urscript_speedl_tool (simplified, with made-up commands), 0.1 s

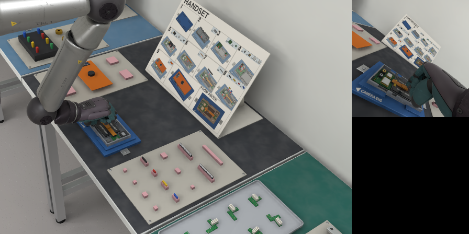R -138 933 1065, 37 90 25, 73 -45 51, 0, tips 21 44 80, 17 48 124, 6 44 75, -10 40 66, -23 39 59. Base. Camera 979, 5 64 76, 100 -7 0

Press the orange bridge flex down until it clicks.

speedl(in_tool([-0.003, -0.019, 0.034, 0.00, 0.00, 0.00]), a=5)
rq_move(255)
set_thumb([0.000, 0.000, 0.000])
set_index([0.000, 0.000, 0.000])
set_middle([0.000, 0.000, 0.000])
set_ring([0.000, 0.000, 0.000])
set_little([0.000, 0.000, 0.000])
set_base([0.000, 0.000, 0.00])
